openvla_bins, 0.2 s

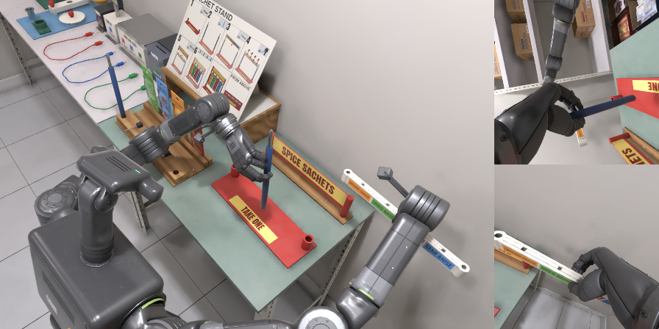R 380 132 935, -16 54 83, 78 -45 44, 15, tips 16 32 124, 24 62 125, 6 62 125, -10 43 56, -21 40 53. L 50 21 1000, 79 45 42, 3 -72 70, 12, tips 15 -32 124, 24 -60 125, 6 -58 125, -10 -43 56, -22 -42 51. Base. Camera 1003, 5 -66 -75

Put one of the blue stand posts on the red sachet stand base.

128 128 128 128 128 128 0 128 128 128 128 128 128 128 128 128 128 128 128 128 128 128 163 147 113 131 127 127 1 128 128 128 128 128 128 128 128 128 128 128 128 128 128 128 128 128 128
